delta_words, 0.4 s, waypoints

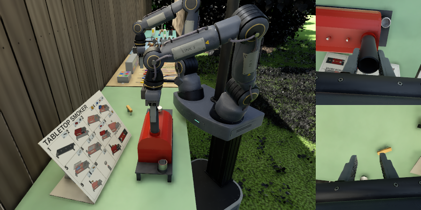R -108 378 1208, 0 100 0, 18 0 -98, 43. L -19 404 647, -1 100 0, -9 0 -100, 34. Base. Camera 675, 0 48 88, 100 1 0

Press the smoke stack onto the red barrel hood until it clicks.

R right 1 L right 1 up 3 tipaway 0 close 11 B500500500
